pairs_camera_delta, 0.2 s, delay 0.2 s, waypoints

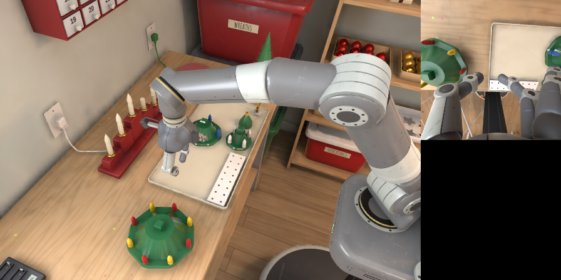R -94 69 953, -2 68 73, 38 -67 64, 30, tips 0 -28 175, 30 118 163, 0 25 178, -30 120 161. Camera 896, 3 -70 -72

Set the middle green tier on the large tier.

position x=+22 y=-56 z=+76 rotation rx=+0.2 ry=+0.3 rz=+0.4 grip=-1 thumb thumb_x=+0 thumb_y=+0 thumb_z=+0 index index_x=+0 index_y=+7 index_z=-6 middle middle_x=+0 middle_y=+0 middle_z=+0 ring ring_x=+0 ring_y=+5 ring_z=-5
